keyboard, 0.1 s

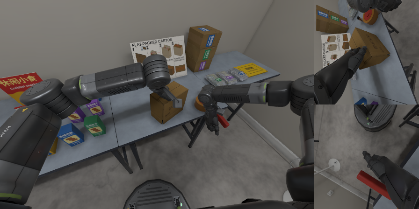R 367 542 343, 89 45 -2, -43 86 -28, 0, tips 65 96 80, 23 81 105, 5 85 111, -13 78 106, -32 68 91. L -19 382 354, -48 88 8, -63 -28 -72, 30, tips 55 -104 74, 26 -145 96, 6 -153 100, -18 -145 98, -39 -123 85. Base. Head -6 46. Camera 1372, 0 75 66, 100 0 0

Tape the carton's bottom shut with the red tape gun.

R> d8 f3 w2 L> x15 middle -1 0 1
